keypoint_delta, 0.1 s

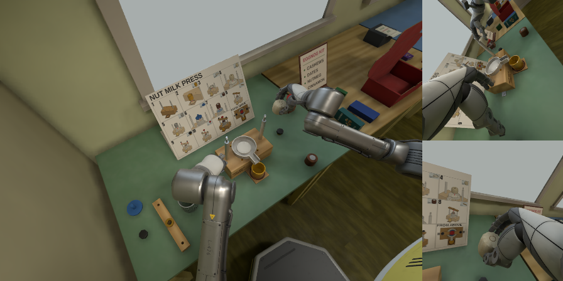R 238 630 591, -32 92 21, 7 -20 98, 48, tips 13 17 134, 25 82 135, 7 81 135, -11 47 60. L -42 655 293, -15 98 13, -53 3 -84, 94, tips 10 4 134, 25 -106 135, 7 -106 135, -11 -43 71. Base. Camera 789, -6 83 56, 100 7 0

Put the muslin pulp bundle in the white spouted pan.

R498467454504497514501503485t500512499i499494499m500495499r500500500 L466505478507503494477492519t500500500i500500500m500500500r500500500 B500500500
